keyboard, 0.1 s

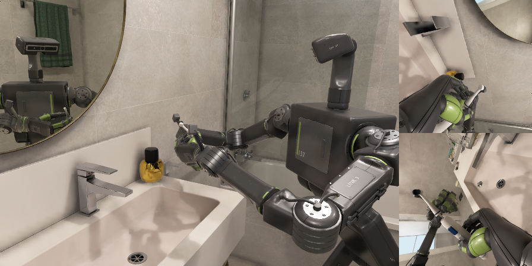R 29 331 1034, 73 -10 -68, -54 53 -66, 21, tips 14 28 124, 21 63 126, 4 64 125, -13 63 122, -28 61 110. L -22 258 1002, 14 -25 96, 86 -45 -25, 24, tips 15 -27 124, 24 -67 125, 7 -66 125, -10 -41 65, -21 -39 59. Camera 509, 1 24 97, 100 -2 0

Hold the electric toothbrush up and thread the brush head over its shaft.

R> x15 L> r4 w3 i1 q1 z2
